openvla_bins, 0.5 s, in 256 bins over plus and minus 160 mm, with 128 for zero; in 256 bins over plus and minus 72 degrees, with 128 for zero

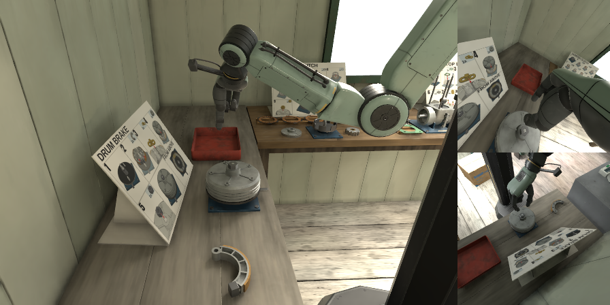R -27 -96 867, -13 86 49, 2 -49 87, 21, tips 19 28 149, 20 83 150, 8 53 90, -14 48 80. Camera 575, 0 -89 -45

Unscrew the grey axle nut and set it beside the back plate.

138 150 136 127 129 123 48 128 128 128 128 128 128 128 128 128 128 128 128
